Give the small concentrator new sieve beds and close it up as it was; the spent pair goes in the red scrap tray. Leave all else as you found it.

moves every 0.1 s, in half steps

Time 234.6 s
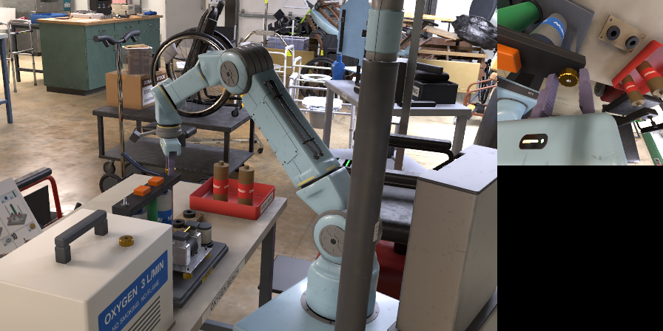C520 R449630603501600500464500593034e498550545

R485500494498384501500e522500526
R487498490498382501500e520500520
R489500486500382500500e519498516
R494500485501382502500
R498500484498384501500
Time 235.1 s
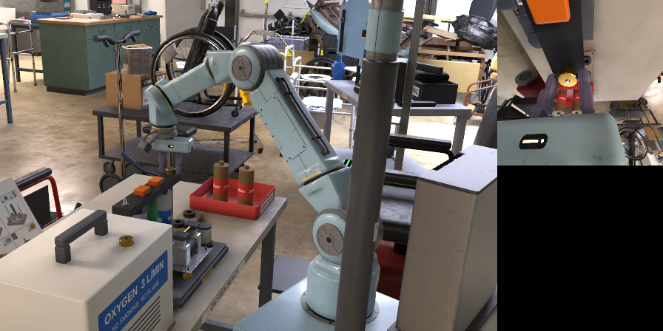C520 R446630600500600501400500509034e504550551

R502500483498388501500
R505502484500388500500
R506498485500388500500
R509500488498388501500
R513500490498388501500
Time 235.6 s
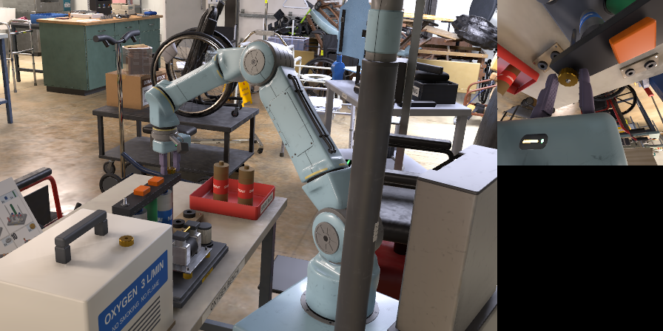C520 R448630597500600500443500418034e510549555

R515500494501390502500
R514500495501392502500
R516500501498394501500
R517500502498392501500e530504527
R514500505500394500500e530506527
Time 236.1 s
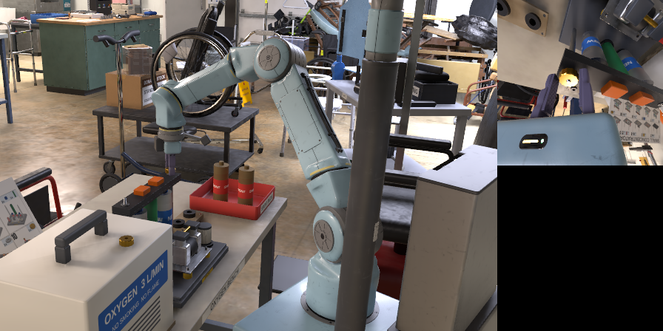C520 R452630596500600500541500409034e518548560

R513500508500394500500
R510500510498396501500
R510500513498398501500
R507500512500398503500
R501500512501404502500
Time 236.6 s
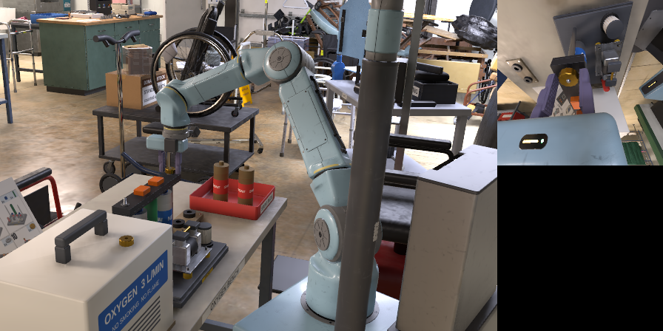C520 R454630599500600500598500482034e524551566

R497500512500414500500
R493500508500440500500
R496500505500474500500
hold
hold
hold
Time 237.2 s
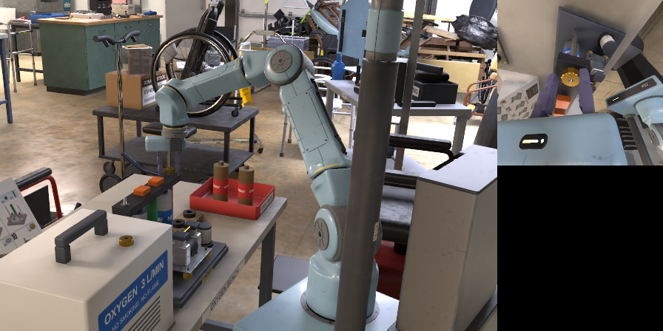C520 R453630600500600500598500518034e524553569

R500500500500500500488
hold
hold
hold
hold
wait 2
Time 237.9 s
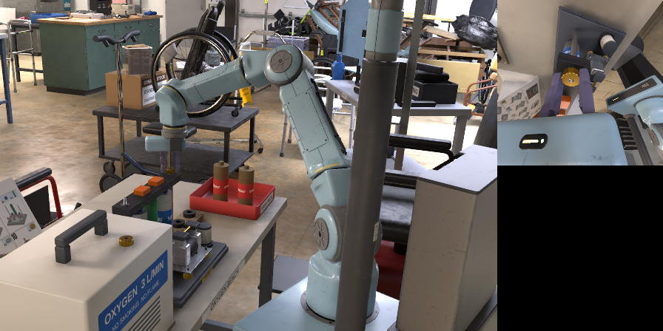C520 R453630601500600500598500518025e524553569

R500500497500522500500
R500500493500554500496
R500500490500578500500
R497500490500594500500e491490482
R494500489500602500500e488492481
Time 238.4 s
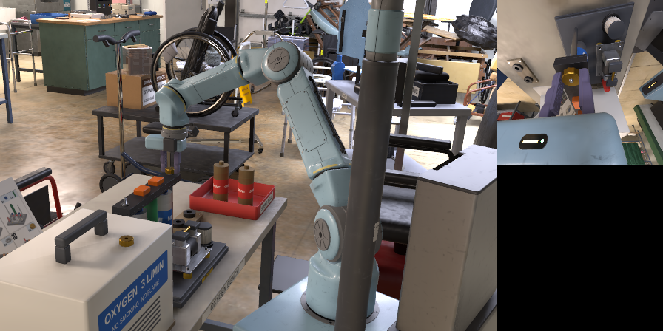C520 R453630599500600500593500464025e522551566

R493500490499602498500e482490479
R491500492499604498500e479488478
R490502493500604497500e478492477
R489502496500606497500
R486502498502608499500
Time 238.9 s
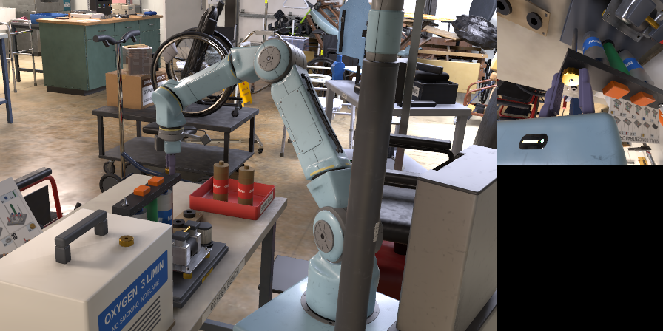C520 R451630597500600500522500403025e517549560

R487502500500606500500
R487502502500608500500
R488502507500610497500
R489502508500612497500
R490502510502612499500
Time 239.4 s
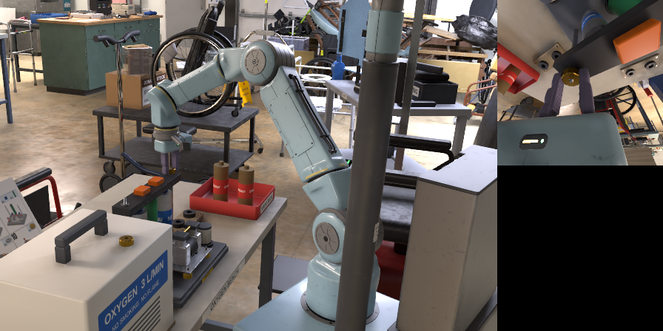C520 R448630597500600500428500431025e510549554

R492502513502612499500e479504488
R495502514502612499500
R498502514502612499500
R501502514502614499500
R502502513499612498500
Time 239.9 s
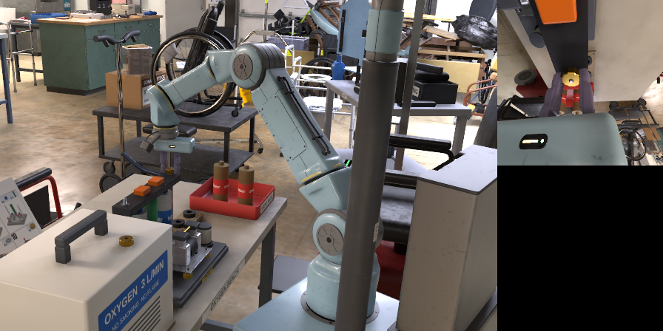C520 R447630600500600500404500529025e504549550

R507502512499614498500
R508502511500618497500
R512502509500618497500
R512502506500618497500
R512502503502618499500e486500481
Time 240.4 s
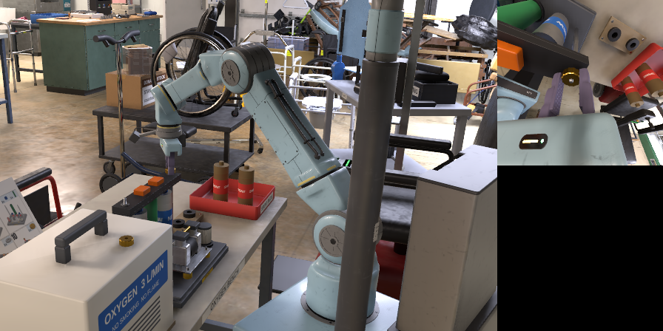C520 R449630603500600500482500598025e498550545

R513502500502614499500
R510502497500598500500
R508502497502576499500
R504502499500540497500
hold
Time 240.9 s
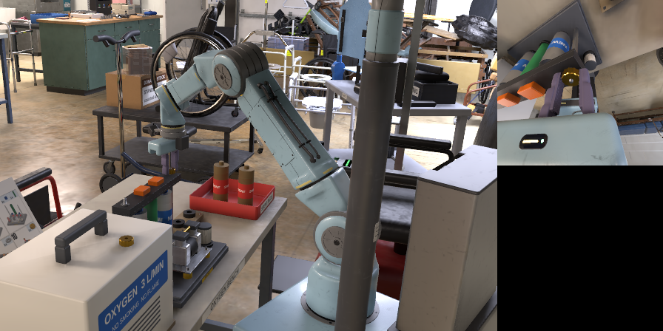C520 R452630602500600500557500582025e495550540

R500502500500500500500
hold
hold
R500502500500498500510
R500502500500498500509
hold
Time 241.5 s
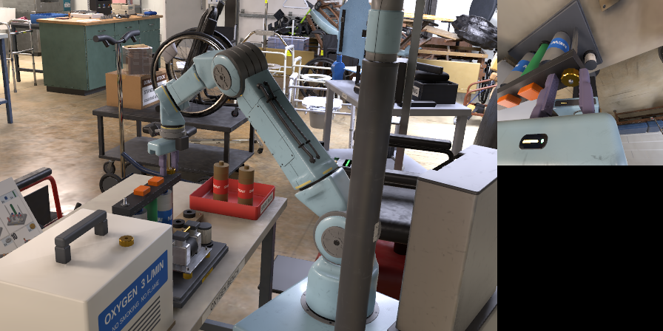C520 R452630602500600500557500582034e495550540

hold
R498500501500490500500
R498500507500460500500
R494500509500428500500
R490500507498402501500
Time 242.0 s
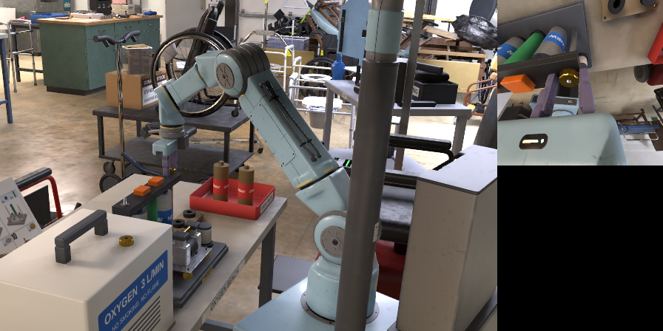C520 R451630604501600500522500597034e496550542

R484500502498388501500
R483500498500382503500
R484500495500384503500
R487498492500384500500
R489500488500382500500
